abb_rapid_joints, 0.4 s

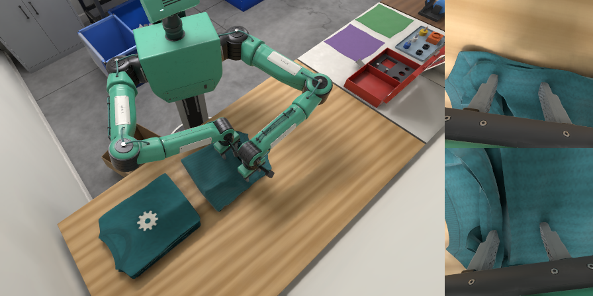R joints 91 8 -105 108 -92 70 78, 416 92 845, -4 10 -99, 38 -92 -11, 59. L joints 85 35 -96 103 83 -87 -90, 555 152 843, -4 9 -99, 36 -93 -10, 59. Torso joints 583. Base. Camera 1007 -54 1900, -51 10 -86, 30 95 -7
T_ROB_R: MoveAbsJ [91.1,7.8,-104.7,108.1,-92.3,69.9,77.6], vmax, fine, tool0;
T_ROB_R: g_MoveTo 59.4;
T_ROB_L: MoveAbsJ [84.5,35.2,-96.5,102.8,83.2,-87.4,-90.1], vmax, fine, tool0;
T_ROB_L: g_MoveTo 59.2;
Set_torso [582.8];
Set_base [0.0,0.0,0.0];

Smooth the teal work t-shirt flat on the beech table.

T_ROB_R: MoveAbsJ [90.8,6.5,-105.0,107.4,-92.6,70.1,78.3], vmax, fine, tool0;
T_ROB_R: g_MoveTo 68.1;
T_ROB_L: MoveAbsJ [84.1,36.7,-96.5,104.0,82.6,-86.5,-90.5], vmax, fine, tool0;
T_ROB_L: g_MoveTo 67.9;
Set_base [-0.1,-0.1,0.0];
